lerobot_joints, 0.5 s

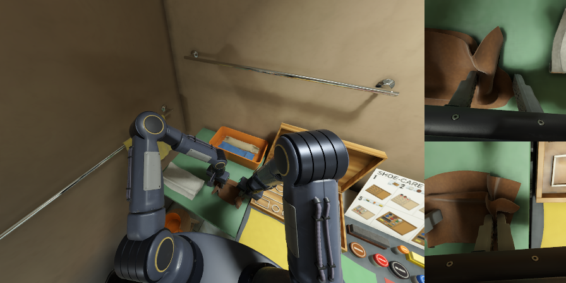R joints -43 51 -34 118 55 24 -17, 398 -43 30, 7 25 -97, -25 -93 -26, 5. L joints 8 54 28 107 -63 48 49, 433 93 15, 0 -1 -100, 26 96 -1, 50. Torso joints 580. Base. Head 15 45. Camera 51 21 736, 68 18 -71, 26 -97 0
{"right_j1.pos": -43.3, "right_j2.pos": 51.4, "right_j3.pos": -34.2, "right_j4.pos": 117.6, "right_j5.pos": 54.8, "right_j6.pos": 24.0, "right_j7.pos": -17.0, "right_grip.pos": 4, "left_j1.pos": 7.8, "left_j2.pos": 53.7, "left_j3.pos": 27.7, "left_j4.pos": 107.0, "left_j5.pos": -62.8, "left_j6.pos": 47.9, "left_j7.pos": 48.8, "left_grip.pos": 45, "t1.pos": 579.5, "forward.pos": 0.0, "left.pos": 0.0, "turn_left.pos": 0.0, "pan.pos": 14.9, "tilt.pos": 45.1}

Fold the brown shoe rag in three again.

{"right_j1.pos": -43.6, "right_j2.pos": 51.3, "right_j3.pos": -34.6, "right_j4.pos": 117.7, "right_j5.pos": 54.5, "right_j6.pos": 24.1, "right_j7.pos": -16.7, "right_grip.pos": 0, "left_j1.pos": 8.5, "left_j2.pos": 51.6, "left_j3.pos": 30.0, "left_j4.pos": 107.6, "left_j5.pos": -62.1, "left_j6.pos": 50.4, "left_j7.pos": 47.1, "left_grip.pos": 47, "t1.pos": 578.5, "forward.pos": -0.2, "left.pos": 0.1, "turn_left.pos": 0.0, "pan.pos": 15.1, "tilt.pos": 45.0}
